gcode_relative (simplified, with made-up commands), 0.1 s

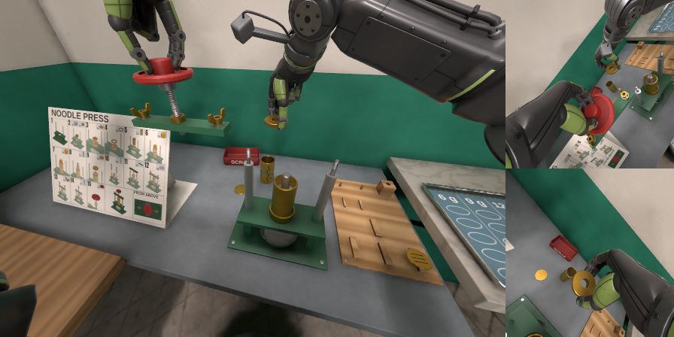R 525 29 1040, 1 1 -100, 96 27 1, 48, tips 15 8 125, 24 72 125, 6 69 125, -11 43 56, -22 42 51. L 393 215 1167, 1 -3 -100, -88 47 -2, 22, tips 14 -30 124, 23 -69 124, 5 -64 125, -10 -43 56, -22 -42 51. Base. Head 10 38. Camera 107 17 1206, 78 14 -62, 17 -98 0

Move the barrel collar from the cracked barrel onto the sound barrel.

T1 G91 G1 X-22.1 Y-5.5 Z6.5 A0.0 B-0.1 C-1.0 S32.7
T2 G91 G1 X0.0 Y0.0 Z0.0 A0.0 B0.0 C0.0 S7.3
